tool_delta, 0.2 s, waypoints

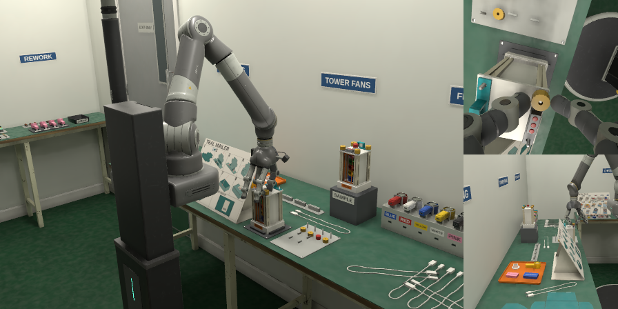R 106 684 1681, 0 100 0, -65 1 -76, 23, tips 0 -24 175, 30 101 173, 0 22 178, -30 101 173. Base. Camera 881, -1 31 95, 100 4 0

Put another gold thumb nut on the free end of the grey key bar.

R500500489500500500508t500496501i500523485m500504500r500523485 B499500500
